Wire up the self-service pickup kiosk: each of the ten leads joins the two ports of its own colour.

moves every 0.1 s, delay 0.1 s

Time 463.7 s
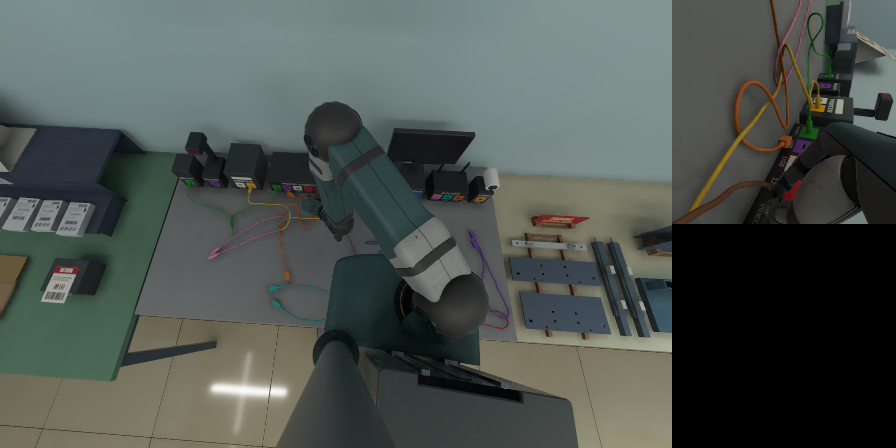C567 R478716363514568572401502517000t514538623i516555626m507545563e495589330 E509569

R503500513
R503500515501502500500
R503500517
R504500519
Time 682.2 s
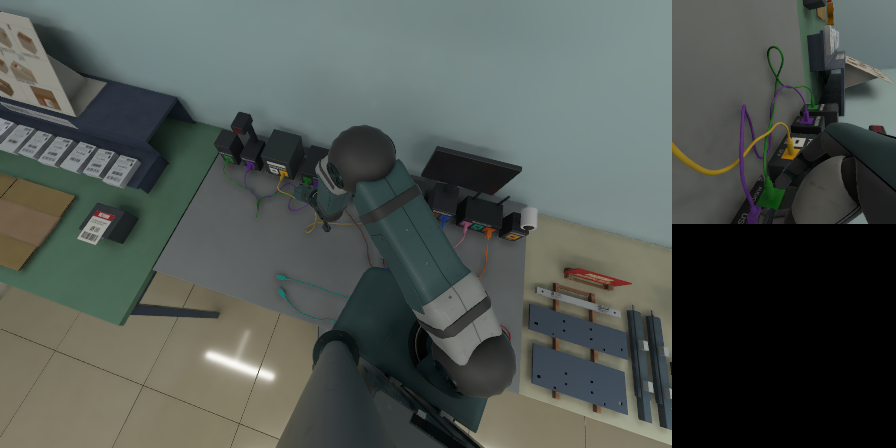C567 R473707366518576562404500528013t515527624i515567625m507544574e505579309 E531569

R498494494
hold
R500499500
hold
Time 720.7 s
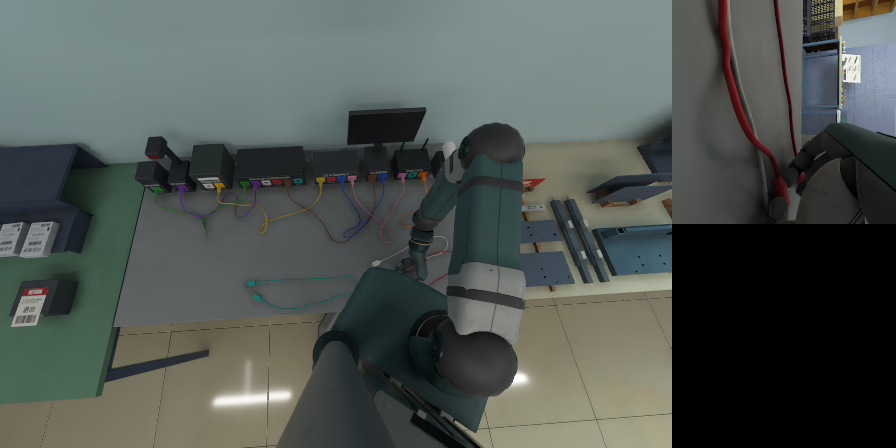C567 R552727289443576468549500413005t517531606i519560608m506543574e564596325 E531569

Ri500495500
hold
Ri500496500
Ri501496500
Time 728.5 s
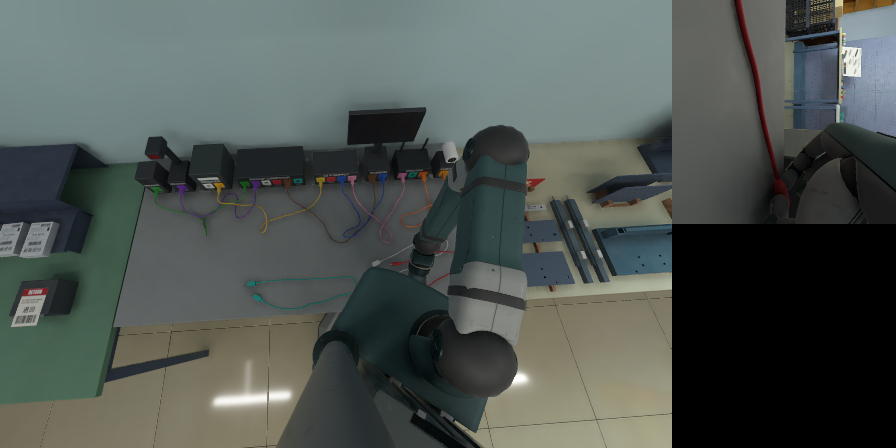C567 R549726271442575469547500412002t517534607i518558608m507544575e567597325 E531569

Rt501508495i502491494
Rt501507497i502493496m500500497
Ri501492496m500500497
Rt500508497i501491496m500500497
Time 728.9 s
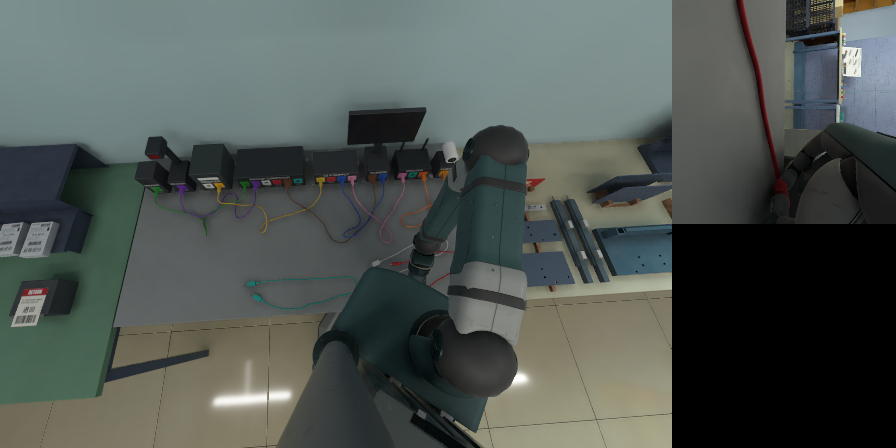C567 R549727271442575469547500412002t518534606i519557608m507544571e567597325 E531569

Rt501509496i502490495m500500497
R500500500m500500497
R500494500t501513493i502487492m500500497
R501487502i501487492m500500497
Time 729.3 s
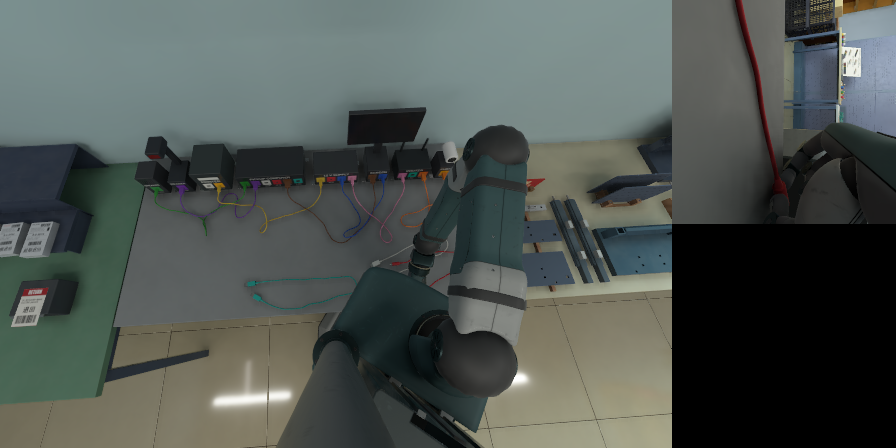C567 R549726271442575469547500412001t518534606i520557608m507544567e567597325 E531569

R503478507500501500500t501512494i500488493m500500497
R506472515500502500500t501507497i498491495m500500497
R511468529500503500500t502506498i500493496m500501498
R515468539500504500500t502507497i502492496
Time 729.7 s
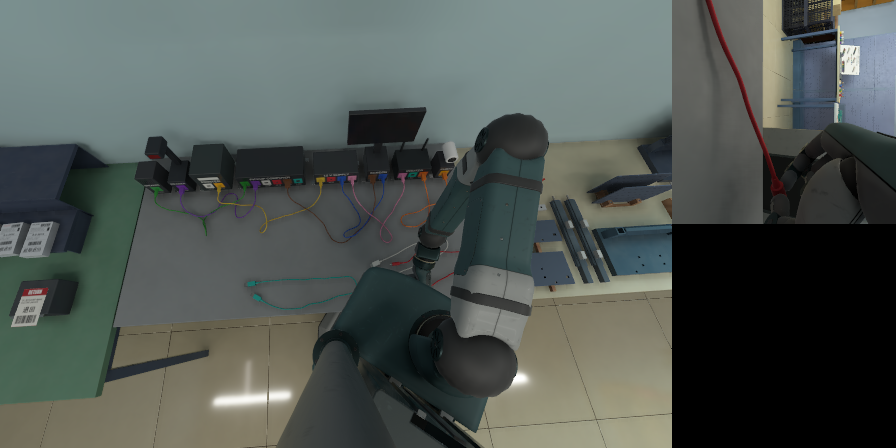C567 R551717276441575471545500411001t517534606i518556608m507544563e568588322 E531569

R517472543t501508496i501493496
R515477539499502500500t500507497i501494497
R509486525t500508497i501493497
R505493512500501500500t499502502i499500502m499499512
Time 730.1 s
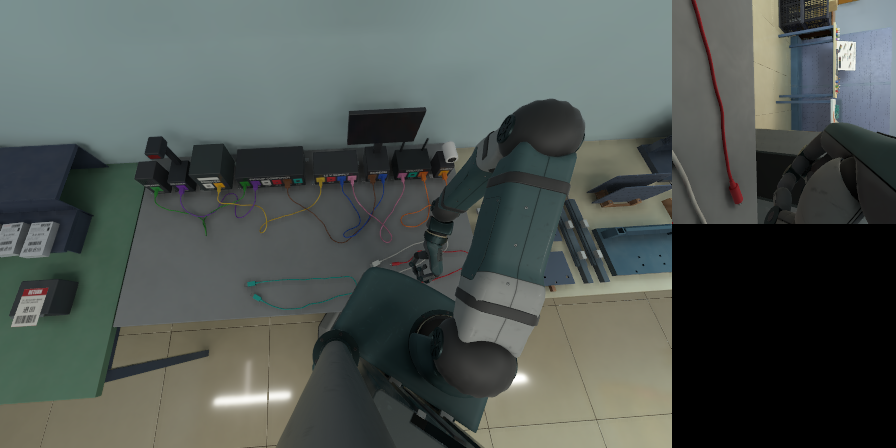C567 R557706292440576473542500409000t518540605i520550606m507545563e569577317 E531569

R508490517t499503502i499501502
R513481529500502500500t500500501
R511484525t501505496i501494496m500500501
R504493511t501506496i501493496m500500497
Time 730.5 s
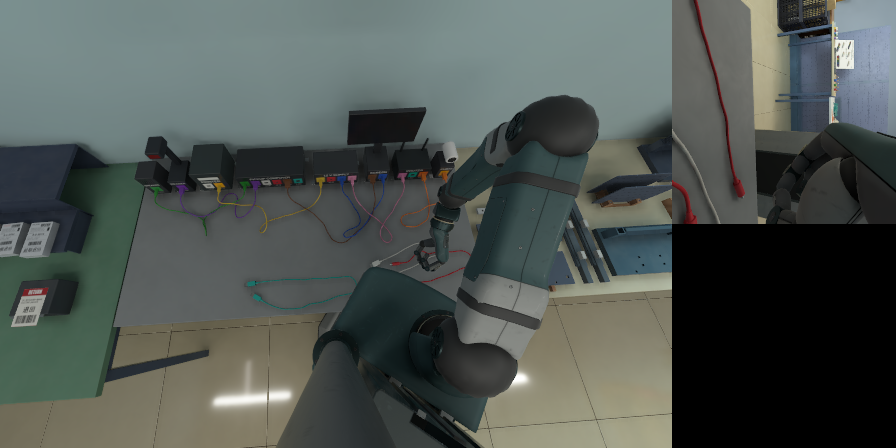C567 R561700301440576474540500408000t517540607i519552608m506543574e570574316 E531569

Rt500501499i500497499
R500500500m500500497
R500500500i500498499m500500498
R498501497500500499500t500500499i500501499
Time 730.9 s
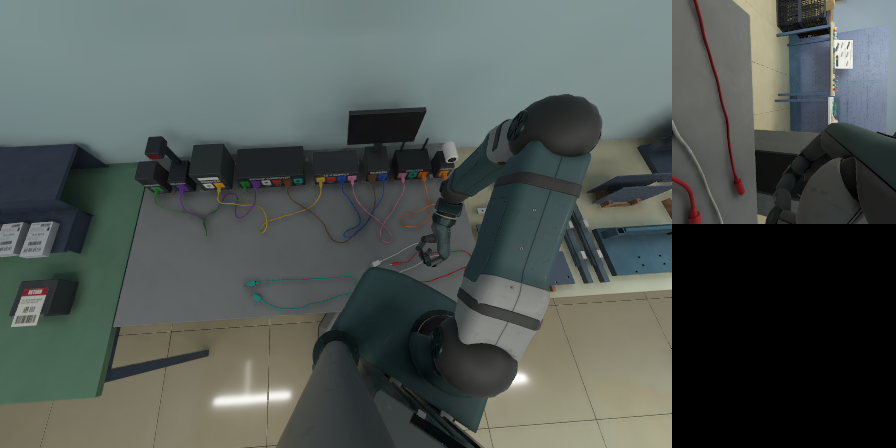C567 R561700302440576474540500408000t517540606i519551608m506543570e570573315 E531569

R496504493501500498500t500494501i499508500m500500501
R493506488502501496500t500490500i498514500m500500502
R491508485502501495500t500488500i498514500m500500502
R489510482502501494500t500492500i499509500m500500502
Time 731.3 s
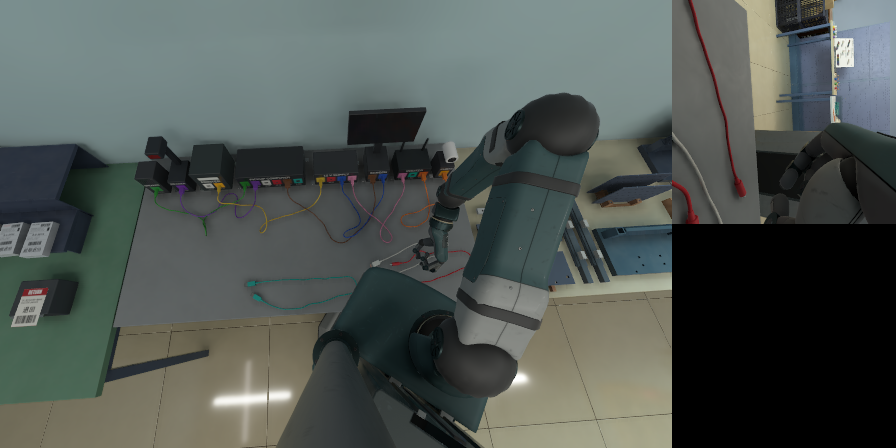C567 R559701298443578475539500408005t517533606i518561608m506543571e569572315 E531569

R487511480502500493500m500500502
R490508484502500494500m500500503
R495504491
R497504493501500498500i500499500
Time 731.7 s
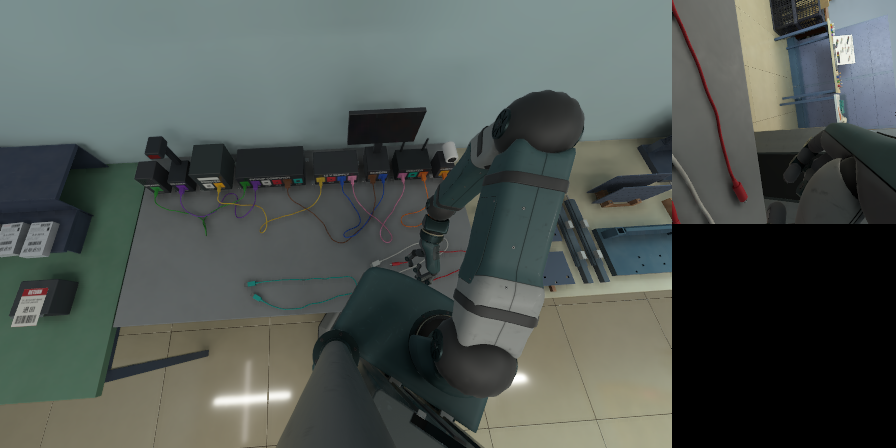C567 R555705291450583478539499408014t517527606i517567608m506543574e565572316 E531569

R494506488502500496500
R490509484503499495500
R489509483503499494500
R492507487502499496500
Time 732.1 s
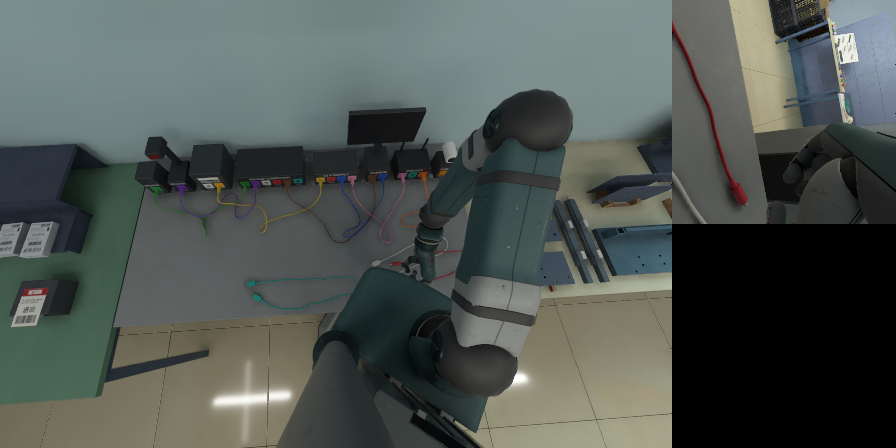C567 R552709287454587480540500408013t517527606i517567608m506543574e562573317 E531569

hold
R498504495501499499500
R495508492501499497500
R494512491501499497500
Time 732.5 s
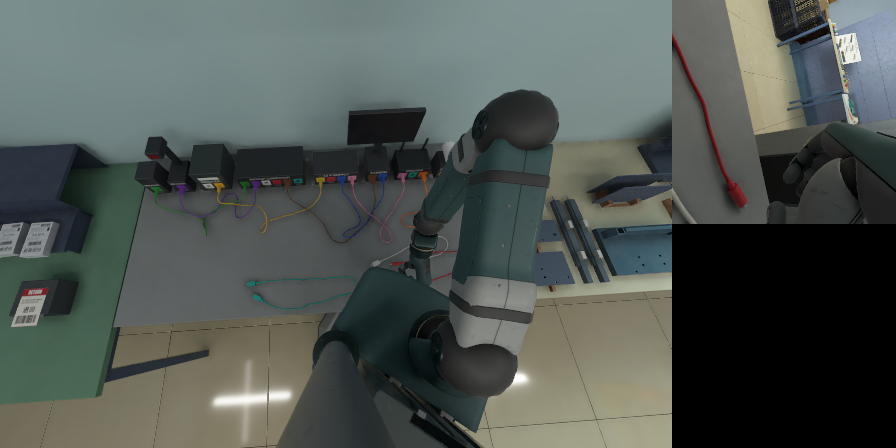C567 R550711283458589481540500409013t517527606i517567608m506543574e558574318 E531569

R496514494501499498500
R499514497
R500512499
R500508500
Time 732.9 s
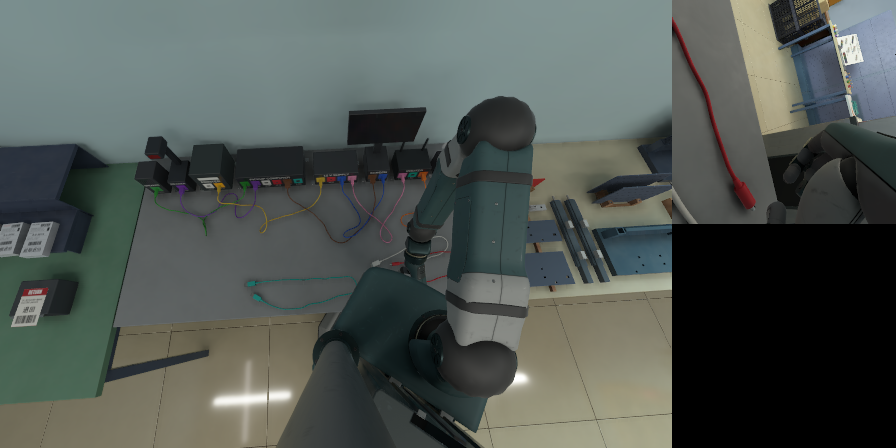C567 R549716281460590481542500409013t517527606i517567608m506543574e555579321 E531569

R500504500
hold
hold
hold
R500502500
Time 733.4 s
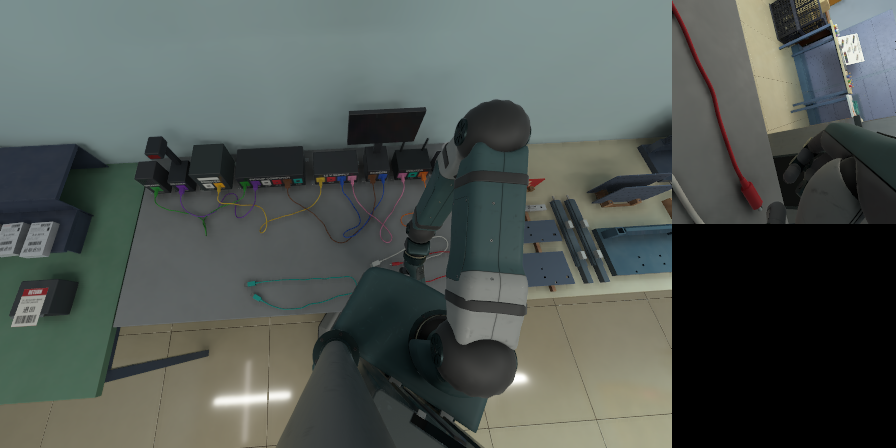C567 R549718281460590482541500409013t517527606i517567608m506543574e556581322 E531569

R500505500
R501507500
R501508500
R500510500
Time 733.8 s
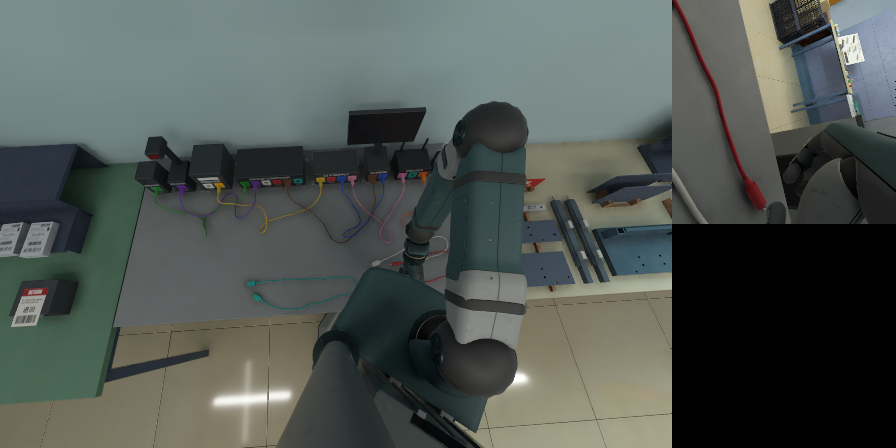C567 R549720281460590482541500409013t517527606i517567608m506543574e556583323 E531569

R500512500
R500512501
R501511501
R501509500
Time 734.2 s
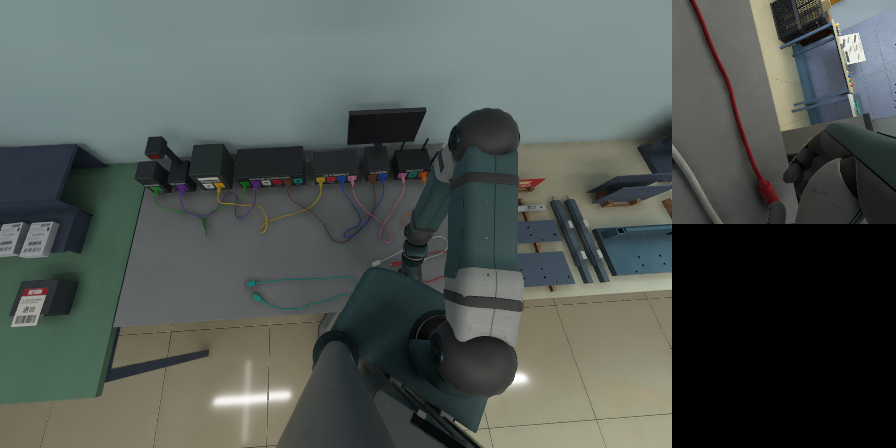C567 R549724281460590481541500409013t517527606i517567608m506543574e556588324 E531569

R500507499
R500504500
hold
hold
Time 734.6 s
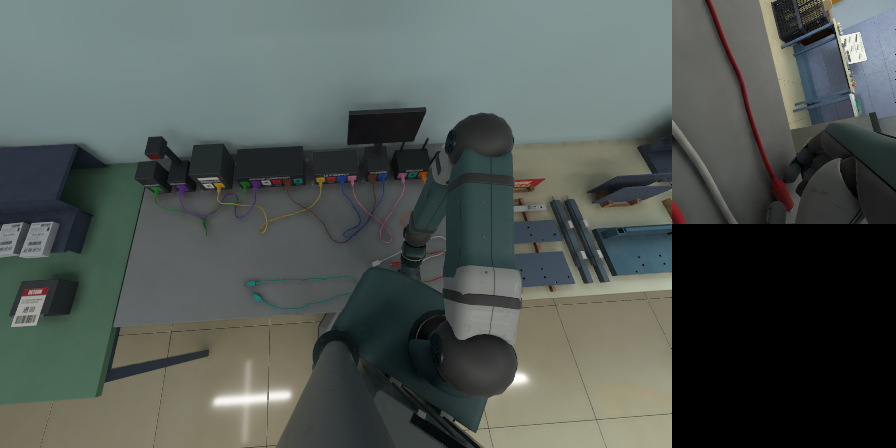C567 R549727281460590482541500409013t517527606i517567607m506543574e556591325 E531569

Rt500505500i500495500
hold
hold
Rt500502500i500495500
Rt500502500
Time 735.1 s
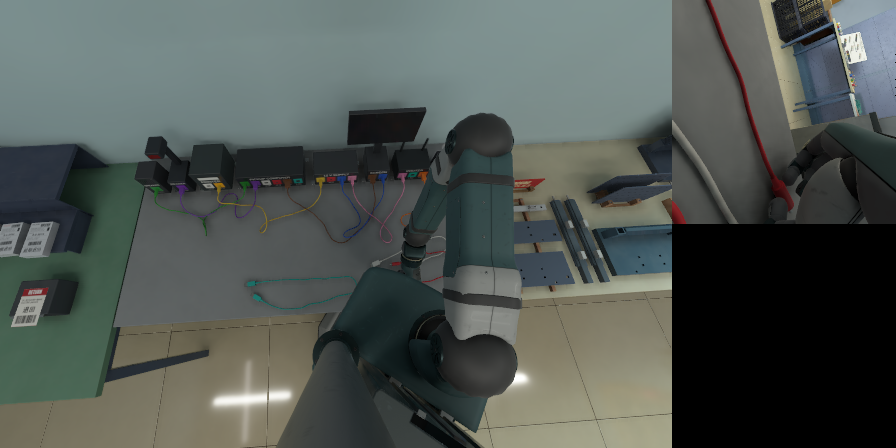C567 R549727281460590482541500409007t517531607i518563607m506543574e556591325 E531569

Rt500502500i500495500
Rt500503500i500495501
Rt500503500
Rt500501499i500499499m500500499
